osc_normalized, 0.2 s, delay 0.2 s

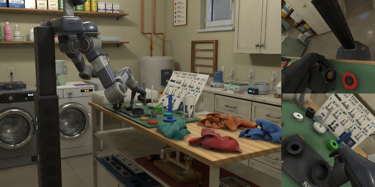R 445 -79 83, 0 0 -100, 99 16 0, 64, tips 15 -8 124, 15 98 125, 6 44 68, -10 41 59, -22 40 54. L 406 154 30, 0 0 -100, 77 64 0, 41, tips 15 -20 124, 23 -76 125, 6 -75 124, -10 -40 65, -21 -39 59. Base. Camera -468 -1840 451, 46 87 -15, 88 -47 0

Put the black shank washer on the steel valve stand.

[0.000, 0.000, 0.000, 0.000, 0.000, 0.000, -0.29, 0.000, 0.000, 0.000, 0.000, 0.000, 0.000, 0.000, 0.000, 0.000, 0.001, -0.003, 0.019, -0.004, 0.001, 0.010, -0.002, -0.002, 0.002, 0.000, 0.000, 0.000, -0.03, 0.000, 0.000, 0.000, 0.000, 0.000, 0.000, 0.000, 0.000, 0.000, 0.000, 0.000, 0.000, -0.003, 0.000, 0.006, 0.000, 0.000, 0.000]
